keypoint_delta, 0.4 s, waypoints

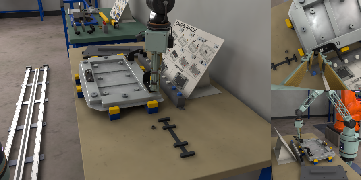R 86 465 897, -1 100 0, 23 0 97, 22. Camera 558, 0 48 88, 100 0 0

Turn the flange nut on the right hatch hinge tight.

R473500508501501496503501505
